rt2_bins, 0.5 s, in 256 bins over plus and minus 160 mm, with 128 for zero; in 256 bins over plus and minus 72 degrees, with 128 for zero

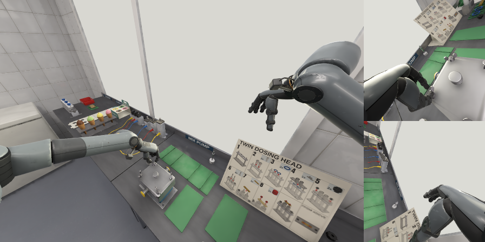R 531 -275 482, 0 0 -100, 100 0 0, 96, tips 17 -13 122, 29 106 123, 6 107 125, -18 107 121. L 589 185 150, 0 0 -100, -45 89 0, 6, tips 17 -30 124, 25 -62 125, 6 -44 75, -13 -40 67. Base. Camera 139 3 719, 83 3 -55, 4 -100 0

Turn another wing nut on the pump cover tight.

0 128 128 128 128 128 128 0 128 128 128 128 128 128 128 128 128 128 128 128 128 128 118 127 129 88 238 128 128 128 128 128 128 128 128 128 128 128 128 128 128 128
